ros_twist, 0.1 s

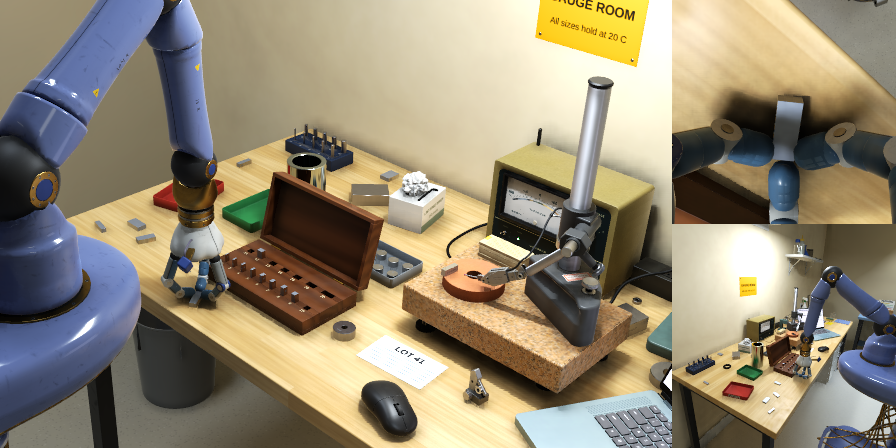R 407 81 2, -1 0 -100, -16 99 0, 9, tips 0 -15 132, 11 9 132, -8 4 130. Base. Camera -467 -1067 942, 64 60 -48, 70 -71 3

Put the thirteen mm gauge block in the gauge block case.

twist: {linear: {x: -0.005, y: -0.001, z: 0.040}, angular: {x: 0.00, y: 0.00, z: 0.00}}
gripper: {position: 0.000}
thumb: {thumb_x: 0.000, thumb_y: 0.000, thumb_z: 0.000}
index: {index_x: 0.005, index_y: -0.014, index_z: 0.013}
middle: {middle_x: 0.000, middle_y: 0.000, middle_z: 0.000}
cmd_vel: {linear: {x: 0.000, y: 0.000}, angular: {z: 0.00}}
